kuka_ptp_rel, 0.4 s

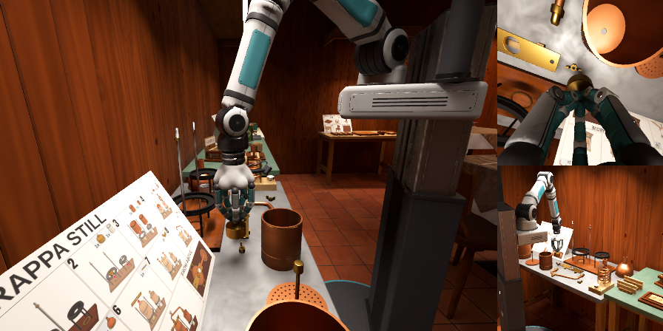R joints -43 53 106 1 20 -37, 414 334 132, 0 0 -100, 18 98 0, 5, tips 0 -10 145, 11 -3 146, 6 9 145, -6 8 145, -10 -4 145. Torso joints 842. Base. Camera 189 844 425, 33 -91 -26, -94 -34 -2

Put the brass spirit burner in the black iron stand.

PTP_REL {A1 10.04, A2 -6.99, A3 4.83, A4 -0.60, A5 2.19, A6 -0.06}
GRIP(0.0)
